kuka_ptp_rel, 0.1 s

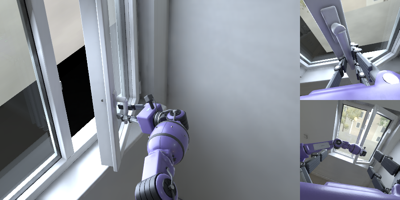R joints 19 81 64 132 -51 61 11, 253 -189 1587, 56 82 -7, 83 -56 6, 128. L joints 115 28 -120 45 64 -72 -84, 839 230 1337, 63 70 -34, 74 -67 -1, 16. Torso joints 552. Camera -276 320 2445, 72 -13 -68, -18 -98 -1

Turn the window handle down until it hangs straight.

R: PTP_REL {A1 0.01, A2 -0.04, A3 0.11, A4 0.01, A5 0.03, A6 0.08, A7 0.04}
L: PTP_REL {A1 0.07, A2 0.10, A3 -0.01, A4 0.33, A5 -0.21, A6 0.02, A7 0.60}
L: GRIP(33.1)
